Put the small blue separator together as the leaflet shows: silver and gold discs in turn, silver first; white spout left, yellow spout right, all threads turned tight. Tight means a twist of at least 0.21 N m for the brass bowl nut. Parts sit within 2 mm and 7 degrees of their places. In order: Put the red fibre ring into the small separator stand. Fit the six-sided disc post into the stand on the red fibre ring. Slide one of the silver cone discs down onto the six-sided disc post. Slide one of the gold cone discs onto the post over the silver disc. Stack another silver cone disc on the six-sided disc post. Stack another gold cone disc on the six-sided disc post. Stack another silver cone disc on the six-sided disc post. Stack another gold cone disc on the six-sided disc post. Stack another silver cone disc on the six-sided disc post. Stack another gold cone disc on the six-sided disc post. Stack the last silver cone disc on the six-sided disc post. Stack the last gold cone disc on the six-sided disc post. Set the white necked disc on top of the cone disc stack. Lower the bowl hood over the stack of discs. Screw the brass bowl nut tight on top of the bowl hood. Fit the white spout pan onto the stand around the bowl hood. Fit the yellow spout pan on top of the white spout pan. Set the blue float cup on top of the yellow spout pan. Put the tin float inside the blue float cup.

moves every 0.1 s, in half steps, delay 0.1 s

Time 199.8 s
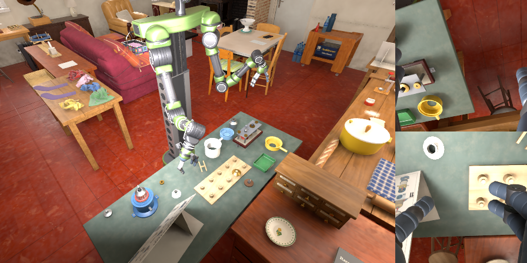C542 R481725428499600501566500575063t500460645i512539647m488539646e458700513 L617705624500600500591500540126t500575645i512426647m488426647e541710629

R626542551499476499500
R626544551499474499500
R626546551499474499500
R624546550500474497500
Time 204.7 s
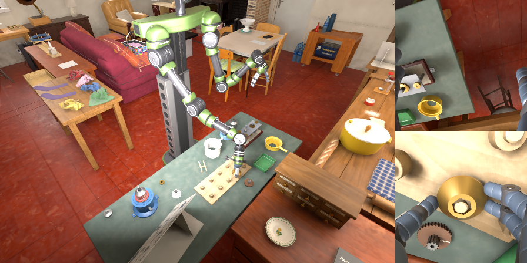C542 R553773456500600500518500598051t500465645i512533646m488534646e489690521 L617705624500600500591500540126t500575645i512426647m488426647e541710629

R473412491500506500500
R449400481500508500500
R420400471500510500500
R403406465500512500500
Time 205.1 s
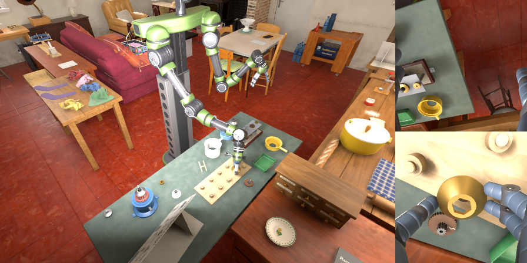C542 R550761455500600500521500598051t500465645i512533646m488534646e484694523 L617705624500600500591500540126t500575645i512426647m488426647e541710629

R392414460500512500500
R387422458501512501500
R383428457501512501500
R382430456501514501500
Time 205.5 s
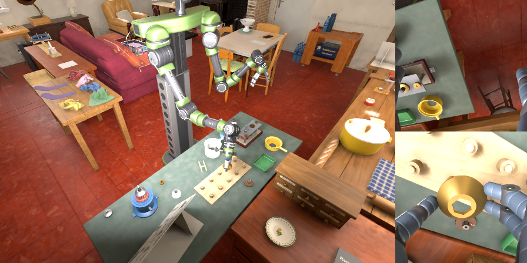C542 R536748449501600499526500596051t500465645i512533646m488534646e474700524 L617705624500600500591500540126t500575645i512426647m488426647e541710629

R379434456500514500500
R379436456500514500500
R377440454499512501500
R376444453500512503500
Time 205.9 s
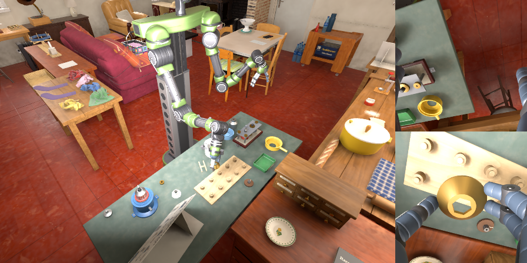C542 R516736442501600500534500594051t500465645i512533646m488534646e466702522 L617705624500600500591500540126t500575645i512426647m488426647e541710629

R376446453500512503500
R375448455500512500500
R375448455500512500500
R373452453500512500500
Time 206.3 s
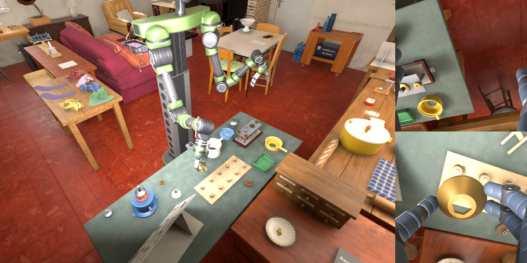C542 R493726433500600500541500591051t500465645i512533646m488534646e460702518 L617705624500600500591500540126t500575645i512426647m488426647e541710629

R372454452500512500500
R370458453500514500500
R370462453499514501500
R370464453499514501500
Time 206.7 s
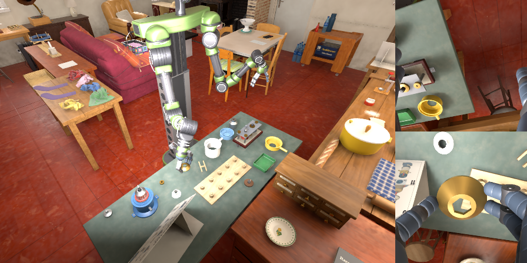C542 R471718424501600500548499588051t500465645i512533646m488534646e453701513 L617705624500600500591500540126t500575645i512426647m488426647e541710629

R369468452499512501500
R369472452500512500500
R367480450500512500500
R366488452500512500500
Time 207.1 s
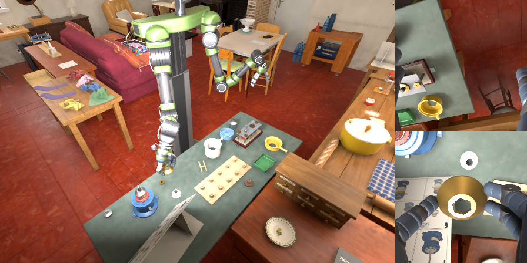C542 R452713417501600500553500585051t500465645i512533646m488534646e446698506 L617705624500600500591500540126t500575645i512426647m488426647e541710629

R366500452499512501500
R370514453499512501500
R382542459499512501500
R400568465499512501500
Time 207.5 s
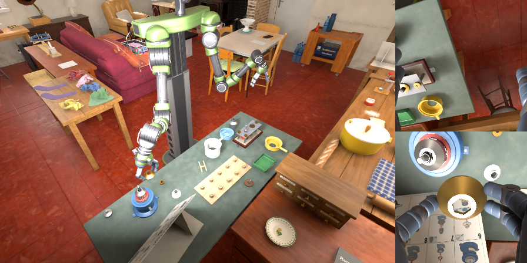C542 R427713407501600500560499580051t500465645i512533646m488534646e438694499 L617705624500600500591500540126t500575645i512426647m488426647e541710629

R433594477499510501500
R464604488499508501500
R487596499
R497576503
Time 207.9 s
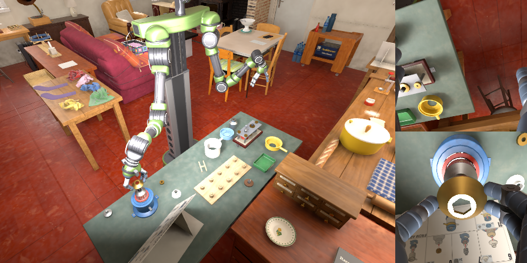C542 R414726402500600500565499576051t500465645i512533646m488534646e432693499 L616705623500600500591500540126t500575645i512426647m488426647e541710629

R502546504
hold
hold
R500500503
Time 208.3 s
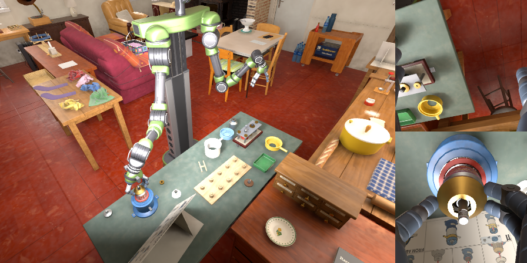C542 R413737402500600500565500576051t500465645i512533646m488534646e433695501 L617705624500600500591500540126t500575645i512426647m488426647e541710629

hold
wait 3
R502496504
hold
hold
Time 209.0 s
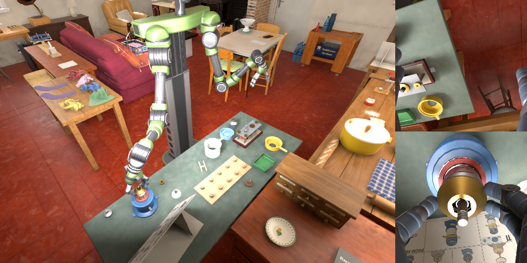C542 R414737402500600500565500576051t500465645i512533646m488534646e433695501 L617705624500600500591500540126t500575645i512426647m488426647e541710629

hold
R500504503
R500508503
R500508503501498499500
hold
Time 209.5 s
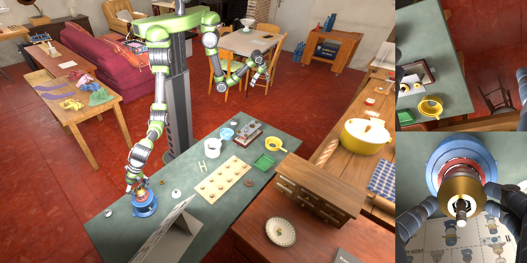C542 R414737402500600500565500576051t500465645i512533646m488534646e433695501 L617705624500600500591500540126t500575645i512426647m488426647e541710629

hold
hold
R499498501
R499500501
R499502501
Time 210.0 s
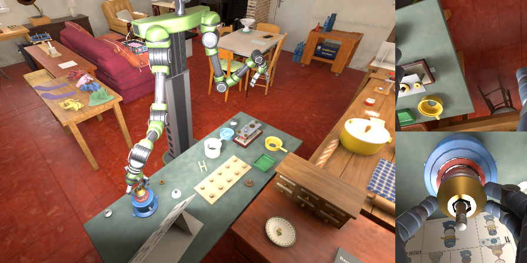C542 R414738402501600501565499576051t500465645i512533646m488534646e433695501 L617705624500600500591500540126t500575645i512426647m488426647e541710629

hold
R499500501500496500500
R499500501500494500500
R499500501500502500500
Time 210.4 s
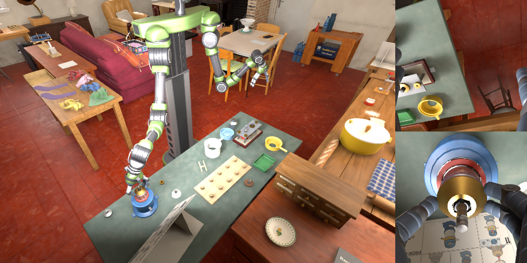C542 R414739402500600501564499577051t500465645i512533646m488534646e432695501 L617705624500600500591500540126t500575645i512426647m488426647e541710629

R499500504500512500500
R500502503499510501500
R500502503499500501500
hold
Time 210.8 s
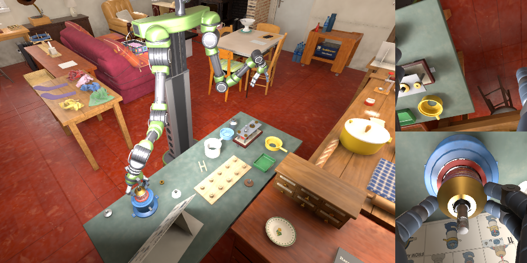C542 R414739402500600500567500574051t500465645i512533646m488534646e433695501 L617705624500600500591500540126t500575645i512426647m488426647e541710629

hold
hold
hold
R500502503
R500504503t500504500i500498500m500497500
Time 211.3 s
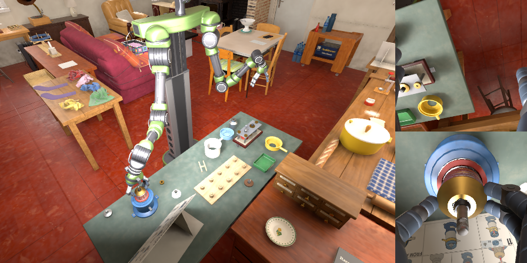C542 R414739402500600500565500576051t500465645i512533646m488534646e433695501 L617705624500600500591500540126t500575645i512426647m488426647e541710629

Rt500501500i500499500m500499500
Rt500499500i500501500m500501500
Rt500498500i500502500m500502500
Rt500497500i500504500m500503500
Ri500503500m500503500
Rt500498500m500502500
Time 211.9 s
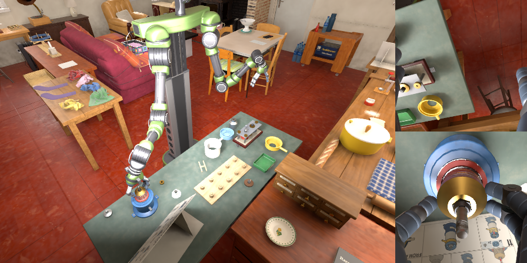C542 R414740402500600500565500576055t500463645i512535646m488536646e433695501 L617705624500600500591500540126t500575645i512426647m488426647e541710629

hold
Rt500499500i500501500
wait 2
R500474503
R500450503
R501422501
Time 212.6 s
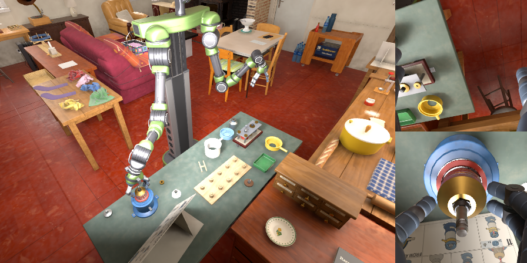C542 R414739402500600500565500576059t500461645i512537646m488537646e433695501 L617705624500600500591500540126t500575645i512426647m488426647e541710629

R507408504t500504500i500496500m500496500
R530404515t500505500i500495500m500495500
R556416529t500505500i500495500
R584458542t500505500i500495500m500495500
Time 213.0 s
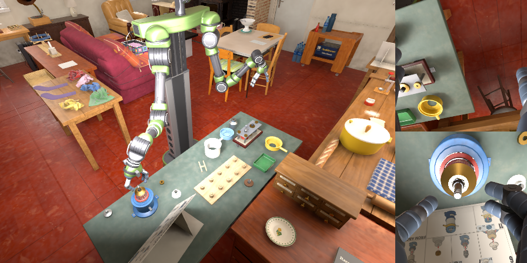C542 R416724403500600500565500576052t500465645i512534646m488534646e433694499 L617705624500600500591500540126t500575645i512426647m488426647e541710629

R600504549t500503500i500498500m500498500
R604544550501500499500t500505500i500497500m500496500
R601568547t500502500i500499500m500499500
R593582545t500504499i500496499m500496499
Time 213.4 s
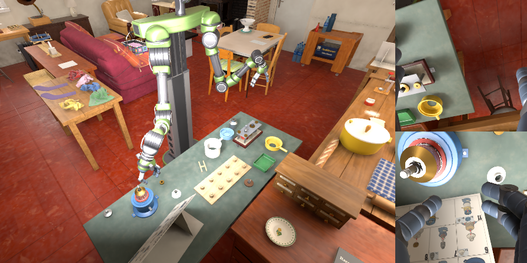C542 R430723410500600500565500576046t500469645i512531646m488531646e439697504 L617705624500600500591500540126t500575645i512426647m488426647e541710629

R587590542t500499500i500499500m500499500
R581596539m500500501
R576600537m500501501
R569606533
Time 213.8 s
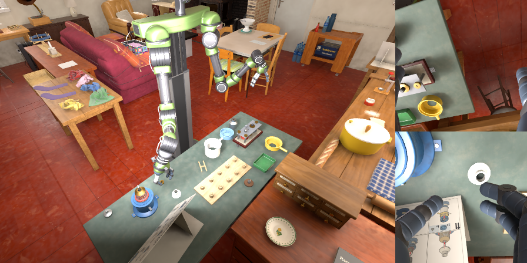C542 R446738417500600500565500576042t500470645i512529646m488529646e444702513 L617705624500600500591500540126t500575645i512426647m488426647e541710629

R559610528
R540600522
R520584514
R507552507
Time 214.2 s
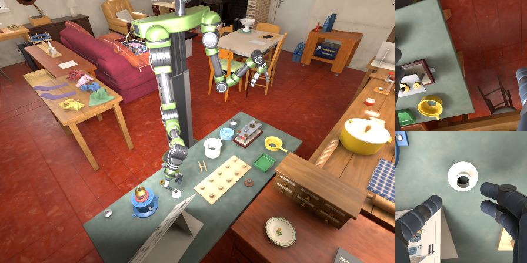C542 R456756422500600501565500576044t500469645i512530646m488530647e447705518 L617705624500600500591500540126t500575645i512426647m488426647e541710629

hold
hold
R499500501
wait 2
R499522499
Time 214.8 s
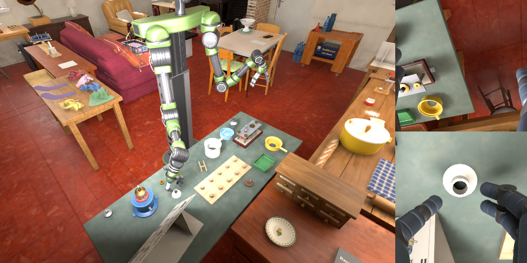C542 R457763422500600500565499576044t500469645i512530646m488530647e447705519 L617705624500600500591500540126t500575645i512426647m488426647e541710629

R497546497
R497562497
R497558500
R499538501
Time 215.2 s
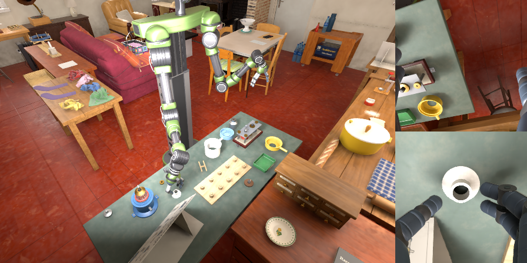C542 R457769422500600501565499576044t500469645i512530646m488530647e447705518 L617705624500600500591500540126t500575645i512426647m488426647e541710629

hold
hold
R500500503
hold
hold
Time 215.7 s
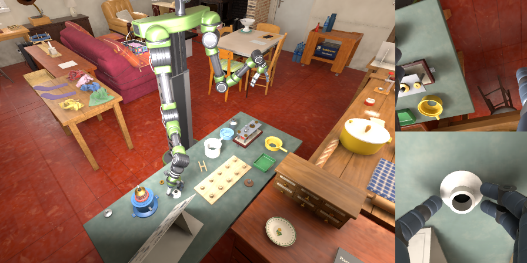C542 R457774422500600500565500576044t500469645i512530646m488530647e448705518 L617705624500600500591500540126t500575645i512426647m488426647e541710629

hold
hold
R497500500
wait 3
Rt500504500i500496500m500495500
